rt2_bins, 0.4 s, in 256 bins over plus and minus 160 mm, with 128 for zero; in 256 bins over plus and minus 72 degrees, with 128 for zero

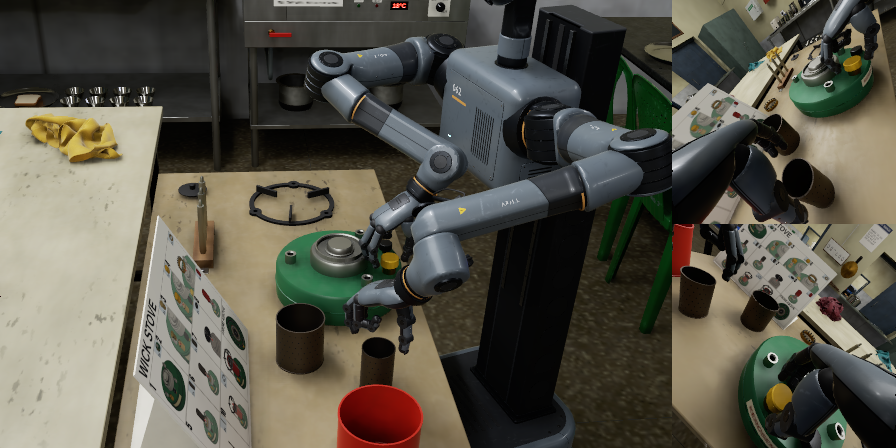R 368 131 105, 0 -1 -100, 99 -12 0, 47, tips 17 15 124, 26 79 125, 6 79 125, -13 40 66. L 506 375 128, 2 0 -100, -51 86 -1, 76, tips 17 0 124, 28 -93 125, 6 -93 125, -13 -40 67. Camera 1021 1336 976, -35 -79 -51, -92 38 4

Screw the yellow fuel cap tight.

0 126 126 128 130 128 212 129 128 128 128 128 128 128 128 128 128 128 128 128 128 128 128 128 128 128 53 128 128 128 128 128 128 128 128 128 128 128 128
